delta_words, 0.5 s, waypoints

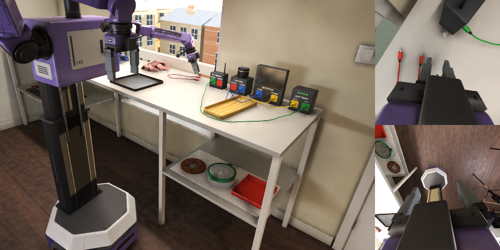R -196 243 846, 0 100 0, -52 0 -85, 94. L 85 456 1713, 36 93 -8, -20 -1 -98, 30. Base. Camera 537, 2 45 89, 100 -5 0

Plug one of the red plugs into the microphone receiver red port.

R right 1 L down 16 away 50 cw 3 B500500500
